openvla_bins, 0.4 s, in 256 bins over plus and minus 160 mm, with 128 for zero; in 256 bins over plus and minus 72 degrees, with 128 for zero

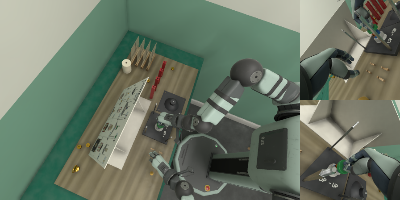R 60 124 790, -11 39 91, -85 -52 12, 0, tips 13 31 105, 20 43 106, 5 44 105, -8 35 48. L 26 280 722, -29 14 95, 61 79 7, 30, tips 12 -18 105, 20 -60 106, 6 -60 106, -8 -34 55. Base. Camera 880, 8 -38 -92

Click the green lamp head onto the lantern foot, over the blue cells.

127 130 133 128 128 128 0 127 128 127 128 128 128 128 128 128 128 128 128 128 128 128 128 128 128 94 128 128 128 128 128 128 128 128 128 128 128 128 128 128 128
